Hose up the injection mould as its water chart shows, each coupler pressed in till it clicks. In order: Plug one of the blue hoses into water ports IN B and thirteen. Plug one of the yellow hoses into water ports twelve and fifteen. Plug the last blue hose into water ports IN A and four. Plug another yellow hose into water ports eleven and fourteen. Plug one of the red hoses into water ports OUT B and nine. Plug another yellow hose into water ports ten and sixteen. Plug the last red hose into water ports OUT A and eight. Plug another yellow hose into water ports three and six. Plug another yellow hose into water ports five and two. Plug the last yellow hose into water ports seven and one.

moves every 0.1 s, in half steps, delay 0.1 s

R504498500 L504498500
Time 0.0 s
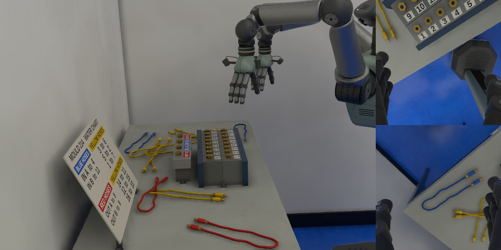C517 R582618776500600499439499421126t500425645i523574647m500574647r477574647e659540779 L545600652500600501561499579126t500576645i523426647m500426647r477426647e613526614

Li500498499r500498499
Li500490495r500490495
Li500486493r500486493
Li500481489r500481489
Li500485491r500485491
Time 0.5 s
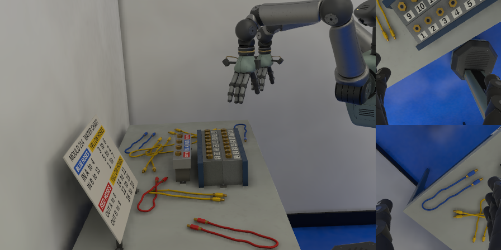C517 R582618776500600499439499421126t500425645i523574647m500574647r477574647e659540778 L545600652500600501561499579126t500576645i523415641m500426647r477415641e613526614

Li500488492r500488492
Li500491493r500491493
hold
hold
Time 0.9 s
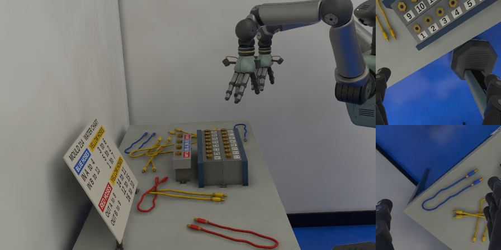C517 R582618776500600499439499421126t500425645i523574647m500574647r477574647e659540778 L545600652500600501561499579126t500576645i523400631m500426647r477400631e613526614

Ri500503499r500503499
Ri500511495r500511495
Ri500520489r500520489
Ri500519489r500519489
Ri500516489r500516489
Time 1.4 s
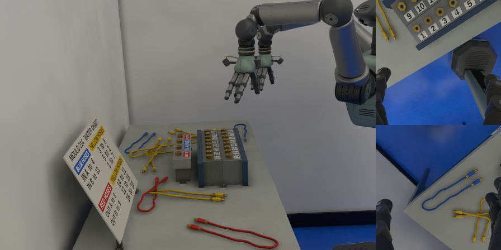C517 R582618776500600499439499421126t500425645i523584642m500574647r477584642e659540778 L545600652500600501561499579126t500576645i523398629m500426647r477398629e613526614

Ri500511491r500511491
Ri500507494r500507494
hold
hold
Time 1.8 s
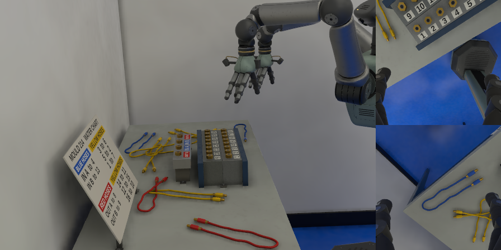C517 R582618776500600499439499421126t500424645i523601630m500574647r477601630e659540778 L545600652500600501561499579126t500576645i523398629m500426647r477398629e613526614

hold
L502498500
L502498496502498502500
L502498492504496502500
L502498490506494502500
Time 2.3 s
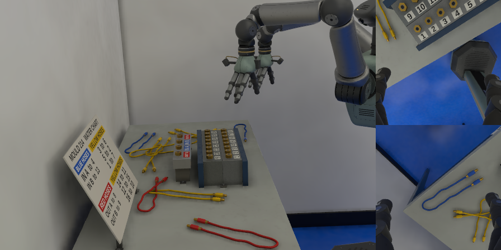C517 R582618776500600499439499421126t500424645i523602629m500574647r477602629e659540778 L545600652500600502560499580126t500576645i523398629m500426647r477398629e613526613

L500498488508492504500
L499498486510490504500
L499498484510490504500
L499500484512488504500
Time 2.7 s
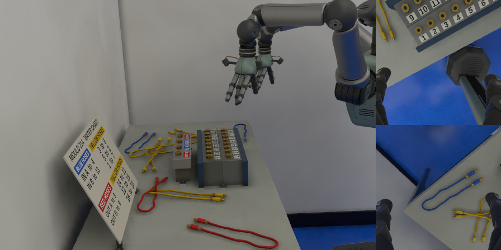C517 R582618776500600499439499421126t500424645i523602629m500574647r477602629e659540778 L544600649497600508555495583126t500576645i523398629m500426647r477398629e614529607

L499502484514488503500e507522466
L497504482514486503500
L497504484516486503500
L498506488518486501500
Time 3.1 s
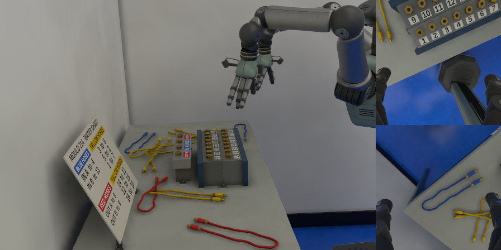C517 R582618776500600499439499421126t500424645i523602629m500574647r477602629e659540778 L543601646494598518547487587126t500576645i523398629m500426647r477398629e616534599

L496510490520486501500
L494512494522484501500
L494512498522486501500
L494512504524486501500
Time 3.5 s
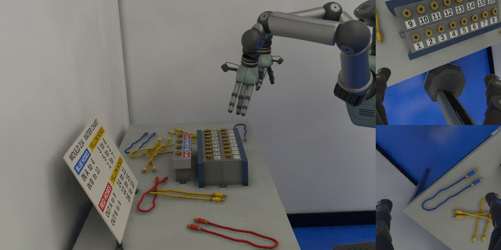C517 R582618776500600499439499421126t500424645i523602629m500574647r477602629e659540778 L541604644490594532537473589126t500576645i523398629m500426647r477398629e617544588

L494514512526486501500
L495514520524488499500
L493512528524490497500
L493512534526492497500e477570473
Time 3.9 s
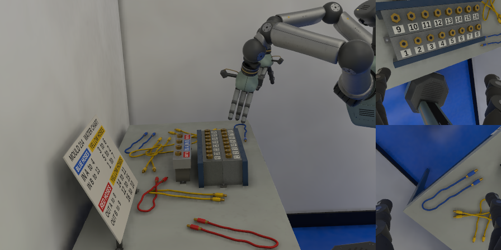C517 R582618776500600499439499421126t500424645i523602629m500574647r477602629e659540778 L539607648486587548529457586126t500576645i523398629m500426647r477398629e617558579

L496512542526494497500e471578477
L498510548524496497500e467574485
L500510554522498495500e464568493
L504508560520500495500e458566502
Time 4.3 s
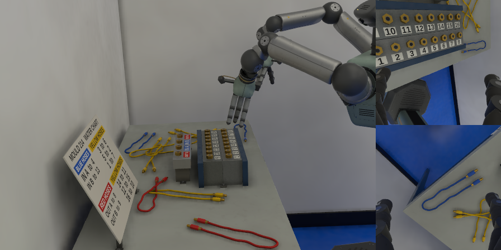C517 R582618776500600499439500421126t500424645i523602629m500574647r477602629e659540779 L537609658486576563524441577126t500576645i523398629m500426647r477398629e611573574

L509508566518504495500e454564508
L513506568514506495500e451556516
L515506571510508496500e447550520
L519502575508512498500e443542528
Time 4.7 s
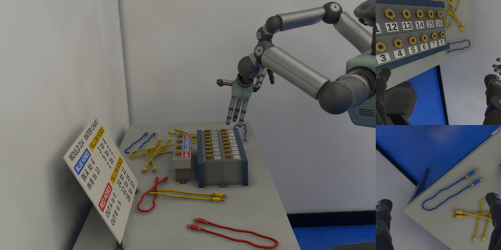C517 R582618776500600499439499421126t500424645i523602629m500574647r477602629e659540779 L538611672491569572524431569126t500576645i523398629m500426647r477398629e602586575

L523496579506512500500e443532532
L527490579504512504500e447522536
L531488579502514504500
L533484577500514506500
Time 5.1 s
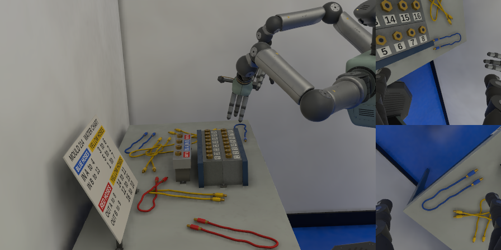C517 R582618776500600499439499421126t500424645i523602629m500574647r477602629e659540779 L543611690498566575531429564126t500576645i523398629m500426647r477398629e590594582

Re496500496 L537480575498514508500e450494548
L537476569496514510500e456484546
L541472570495514514500e456472552
L539474563493510516500e464464549
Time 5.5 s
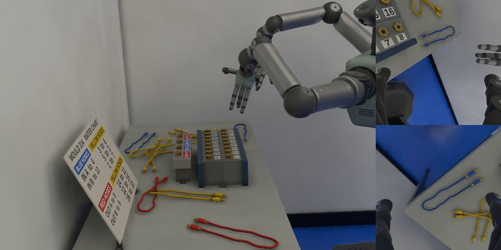C517 R582618776500600499439500421126t500424645i523602629m500574647r477602629e660540778 L550606705501568573542433561126t500576645i523398629m500426647r477398629e580593591

L536474555491508516500e470458545
L536474547491508516500e476454545
L534474541491506518500e482450543
L529476535491504520500e490446538
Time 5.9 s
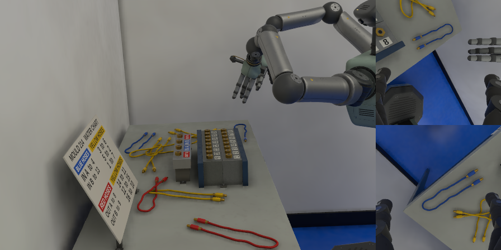C517 R582618776500600499439500421126t500424645i523602629m500574647r477602629e660540778 L557601717497573568553443563126t500576645i523398629m500426647r477398629e573584601

L525476529489504522500e495442536
L523476523489502522500e499442534
L519476519489500522500e505440530
L515476513491498522500e511442526
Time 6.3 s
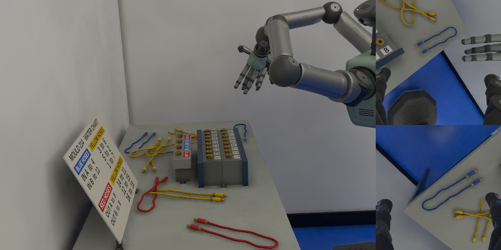C517 R582618776500600499439500421126t500424645i523602629m500574647r477602629e659540778 L561597723486577562563458566126t500576645i523398629m500426647r477398629e571571609

L510476510491496522500e515444521
L510476506491496520500e519446519
L506476502491496520500e523448517
L504478498493494520500e523454513
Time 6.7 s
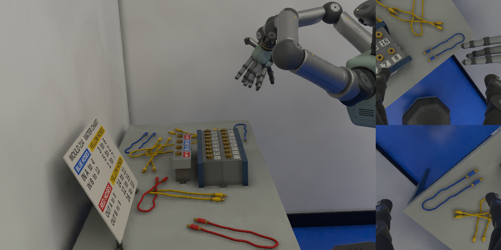C517 R582618776500600499439499421126t500424645i523602629m500574647r477602629e659540778 L562592724472578556566474570126t500576645i523398629m500426647r477398629e575559614

L502478496493494520500e524454511
L500478496493494518500e524458511
L500478494495492516500e524462509
L500480494497492516500e524466507
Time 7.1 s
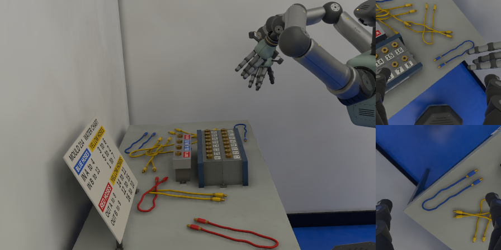C517 R582618776500600499439500421126t500424645i523602629m500574647r477602629e659540778 L561587723459576550566487574126t500576645i523398629m500426647r477398629e580549616

L500480492497494514500e524470505
L500482492496496512500e520476505
L498484492496496510500e518480505
L500486494496496510500e516482505
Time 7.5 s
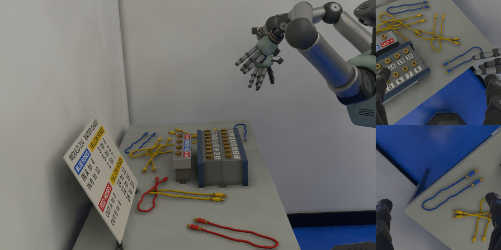C517 R582618776500600499439500421126t500424645i523602629m500574647r477602629e659540778 L560584721449573546563496577126t500576645i523398629m500426647r477398629e585542617

L502488496498496508500e512486506
L502492498e508490504
L502494498500498502500
L502496498500498502500
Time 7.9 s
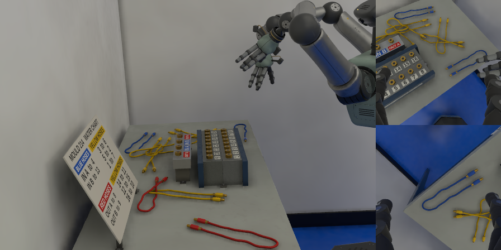C517 R582618776500600499439499421126t500424645i523602629m500574647r477602629e659540778 L560582720445571544562499579126t500576645i523398629m500426647r477398629e588539617

hold
hold
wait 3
L506496502
hold
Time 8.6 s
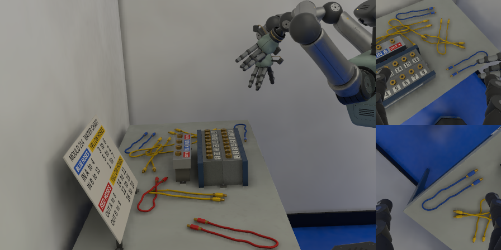C517 R582618776500600499439500421126t500424645i523602629m500574647r477602629e659540778 L559582720444571543561500579126t500576645i523398629m500426647r477398629e589539617

hold
L504498500
hold
R504500502500496500500t500502500m500498500 L502498502498502502500t500498500m500502500
R508502504500484502500t500505500m500495500 L496498510490512508500t500495500m500506500
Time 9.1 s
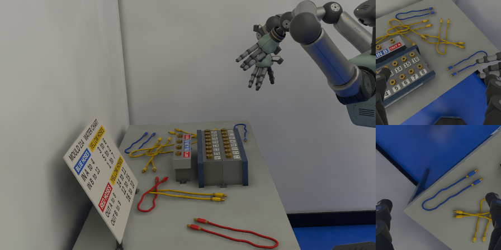C517 R582618776500600499439499421126t500425645i523602629m500574647r477602629e659540778 L560581720444571543561500579126t500575645i523398629m500426647r477398629e589539617

R514506507502470504500t500508500m500492500 L491498520483522515500t500492500m500509500
R521510513502454504500t500510500m500490500 L483500531475530521500t500490500m500510500
R525510515502444504500t500510500m500490500 L479500537467536525500t500490500m500510500
R527512515504438504500t500509499m500490499 L476500539465540527500t500491500m500510500
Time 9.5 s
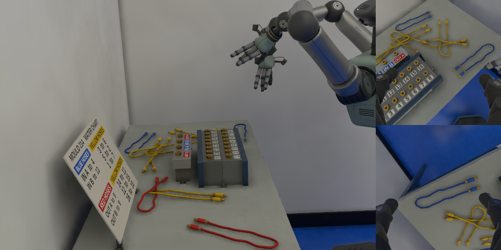C517 R585620778498600500462500407111t500434645i523602629m500563647r477602629e663539781 L556581725443571542573519565111t500566645i523398629m500437647r477398629e588537621

R525512515504438504500t500507499m500490499 L475498537465540527500t500493500m500510500e502484540
R525512515504438504500t500506500m500489500 L477498535467536525500t500494500m500511500e504484538
R527512515506436504500t500506500m500489500 L481498531471532523500t500494499m500511499e501488536
R527514515508436502500t500507500m500489496 L487500525479526517500t500493499m500511495e499492528
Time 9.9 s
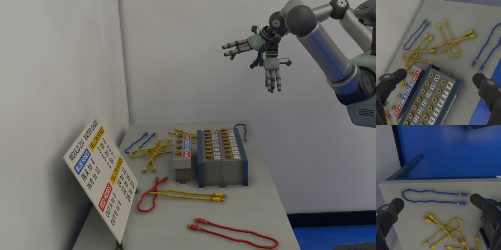C517 R590623782494600502509502400090t500442645i523602629m500550647r477602629e669536785 L550582733442571540581547534090t500557646i523398629m500450647r477398629e588534630

R527512515508438502500t500508500m500489491e521498517 L491498514486518513500t500492499m500511490
R527512515508436502500t500509500m500489487e523504527 L496498506492508506500t500492499m500511487
R525512515506436502500t500509497m500490488e521508529 L502498502498502502500t500491497m500510489
R525512515508436502500t500509494m500490493e521506525 Lt500491494m500509494
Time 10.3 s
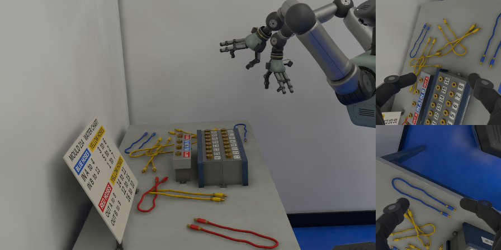C517 R595626785491599504554509416066t500451645i523602629m500534636r477602629e675534789 L548582736441571539581556520066t500549645i523398629m500466635r477398629e589532634

R527514515510436502500t500509491m500490497e519510527 Lt500491491m500510497
R525512515510438500500t500509488m500490499e521506523 Lt500490488m500510499
R525514515510440500500t500509489e519510523 Lt500490489m500510499
R523512513510444500500t500509493m500495500e519512523 Lt500491493m500505500
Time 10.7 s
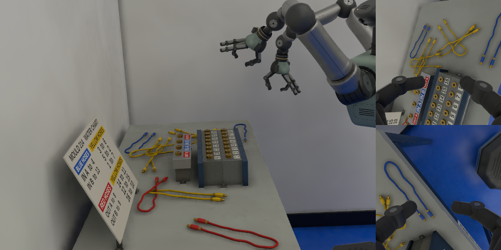C517 R599629789487599506586514452041t500464634i523602629m500522631r477602629e681536795 L548582736441570540580556520041t500536634i523398629m500477631r477398629e589532634

R520510511510450500500t500508497m500495500e517508517 Lt500493497m500505500
R516506509508462500500t500507499e511508518 Lt500494500
R512504506504474500500t500506500e505514520 Lt500494501m500502500
R506502502502488500500t500507500e500512512 Lt500493501
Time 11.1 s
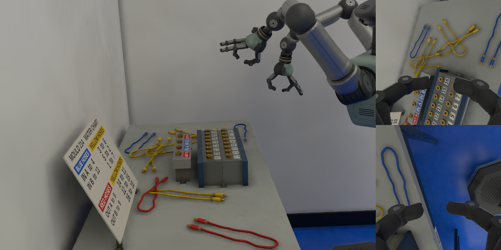C517 R603631791485599508597516484027t500473629i523602629m500517631r477602629e685537799 L548582736441570540580556520026t500527629i523398629m500483631r477398629e589532634

Rt500505500
Rt500505500 Lt500495500
Rt500504500 Lt500498499
Rt500501499m500497499 Lt500498498i500501501m500505498r500501501
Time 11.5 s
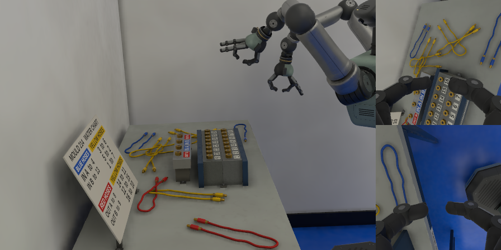C517 R603632791485599508598516487020t500479629i523602629m500517631r477602629e685539801 L548582736441571539580556520020t500521630i523398629m500483631r477398629e589532634

Rt500504497i500497503m500492496r500497503 Lt500499499i500499500m500501500r500499500
R504498500t500500499i500501500m500499500r500501500 Lt500499499m500502499
Rt500501500m500503501 Lt500498501m500498501
Rt500501501
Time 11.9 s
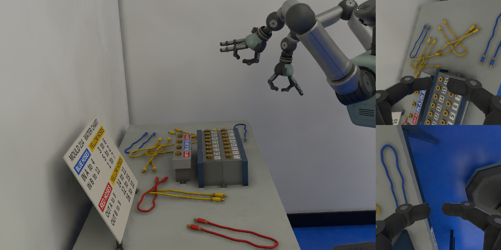C517 R603631792485599508598516487014t500481628i523602629m500513629r477602629e685539801 L548582736441570539580556520016t500520628i523397629m500486630r477397629e589532634

R504498498t500501501
hold
hold
R502498500 B504503503
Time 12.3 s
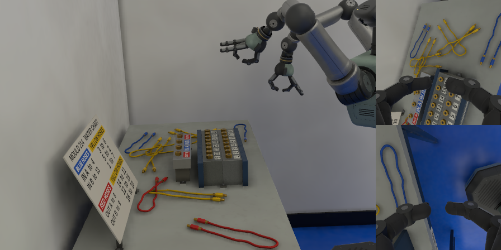C517 R604631791485599508598516487017t500482629i523601630m500516630r477601630e686539801 L548582736441570539580556520016t500518629i523398630m500484631r477398630e589532634

Rr500502498 B515510511
B528519521
B537526529
B540529531
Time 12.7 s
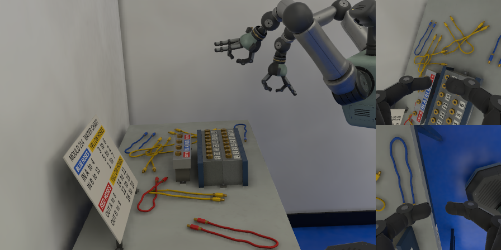C517 R591631788484598507598517491017t500482629i523601630m500516630r477601631e675539801 L538581731439570537579557523016t500518629i523398630m500484631r477398630e583532631

B536526528
Ri500502498 B527519521
B513509511
hold
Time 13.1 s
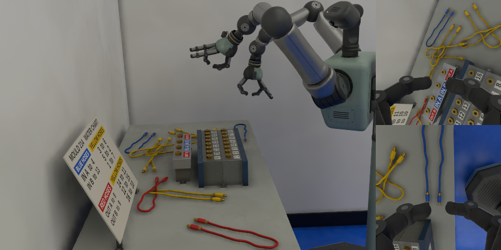C517 R563632780485599506599515499017t500482629i523601631m500516630r477601631e647539800 L515583718437571532578555530016t500518629i523398630m500484631r477398630e570532622

hold
hold
hold
hold
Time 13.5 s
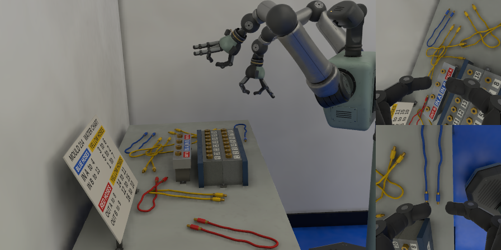C517 R566631781483598506599517499017t500482629i523601631m500516630r477601631e646539800 L518581719436570532577556529016t500518629i523398630m500484631r477398630e569532622

hold
hold
hold
hold
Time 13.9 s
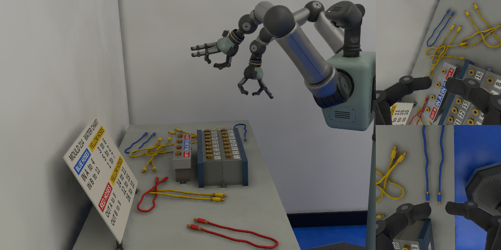C517 R565631780484599506599516499017t500482629i523601631m500516630r477601631e645539800 L517582719437570532577556529016t500518629i523398630m500484631r477398630e569532622

R489516482494500494500
R475536463489500486500
R464560449485498481500
R464576445483498479500
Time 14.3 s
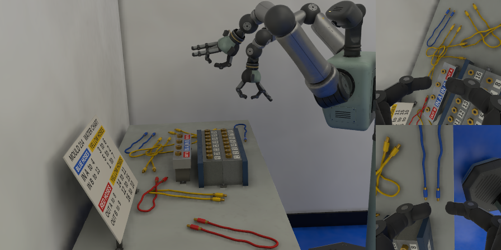C517 R562637775491600501600509498017t500482629i523601631m500516630r477601631e640541798 L517582719437570532577556529016t500518629i523398630m500484631r477398630e569532622

R472590459485498483500
R483592477490500488500
R492580488492500492500
R496556494496500496500
